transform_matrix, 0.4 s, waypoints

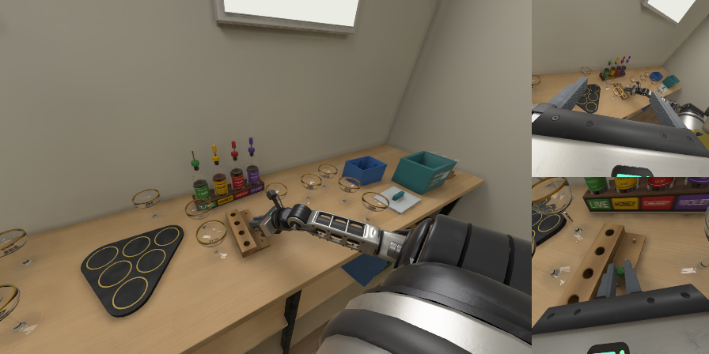R 483 -339 37, 79 19 -58, 23 -97 0, 15. L 343 237 568, 52 -78 -33, -78 -60 19, 110. Base. Head -42 32. Camera 107 -60 527, 63 -56 -53, -67 -75 0
right matrix: 0.562 0.232 0.794 0.483 0.135 -0.973 0.189 -0.339 0.816 0.001 -0.578 0.037; gripper: 0.015
left matrix: 0.345 -0.779 0.524 0.343 -0.160 -0.599 -0.785 0.237 0.925 0.187 -0.331 0.568; gripper: 0.110
base: 0.000 0.000 0.000
head: -0.729 0.562

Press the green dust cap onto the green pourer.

right matrix: 0.563 0.223 0.796 0.498 0.130 -0.975 0.181 -0.332 0.816 0.001 -0.578 0.076; gripper: 0.000
head: -0.730 0.561
